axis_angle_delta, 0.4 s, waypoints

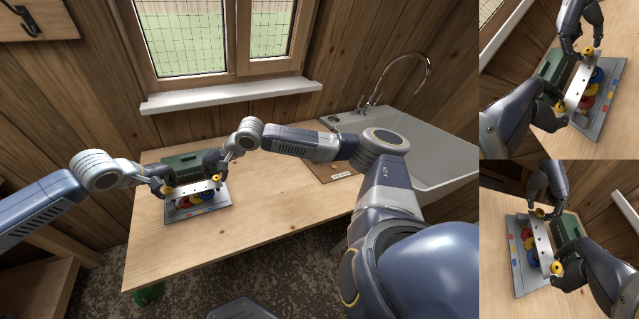R 506 -68 90, 0 -1 -100, 67 74 0, 35, tips 14 22 124, 24 71 125, 6 72 125, -10 40 63, -22 40 55. L 502 97 88, -1 0 -100, -82 58 1, 35, tips 15 -22 124, 24 -72 125, 6 -72 126, -10 -40 63, -21 -40 56. Base. Head -18 43. Camera 112 -26 545, 69 -23 -69, -31 -95 0

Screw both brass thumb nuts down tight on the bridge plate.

right position: 0.1 -0.1 -0.1; rotation: 0.00 0.01 1.00 39.3; gripper: 3.5; thumb: 0.1 0.0 0.0; index: 0.0 0.1 0.0; middle: 0.0 0.0 0.0; ring: 0.0 0.0 0.3; little: 0.1 -0.2 0.4
left position: 0.0 -0.1 0.0; rotation: 0.00 0.00 1.00 39.8; gripper: 3.6; thumb: 0.0 0.0 0.0; index: 0.0 0.0 0.0; middle: 0.0 0.0 0.0; ring: 0.0 0.0 0.3; little: 0.1 0.1 0.3
base: 0.0 0.0 0.0
